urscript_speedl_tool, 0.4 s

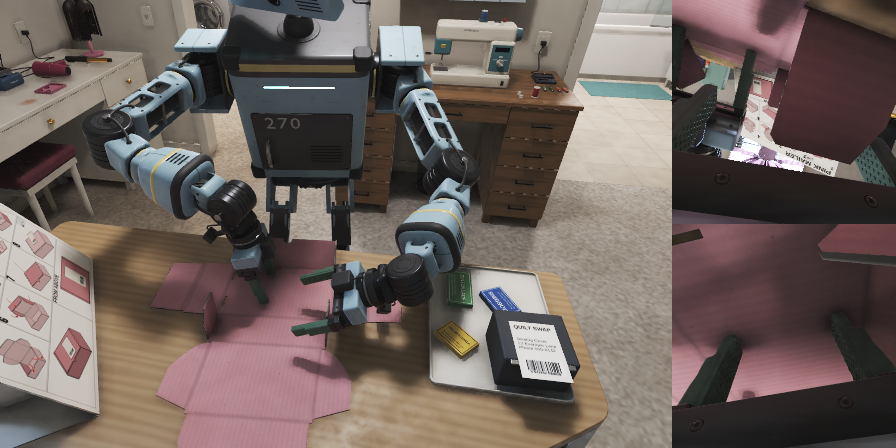R -145 652 669, 22 97 -1, 5 0 100, 78. L -58 606 568, -91 40 10, -7 9 -99, 110. Base. Camera 669, 0 59 80, 100 -1 0

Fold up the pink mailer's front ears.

speedl(in_tool([0.000, 0.000, 0.000, 0.00, 0.00, 0.00]), a=5) # right
rq_move(73) # right
speedl(in_tool([0.015, -0.027, 0.074, 0.01, -0.13, -0.06]), a=5) # left
rq_move(0) # left
set_base([0.000, 0.000, 0.000])
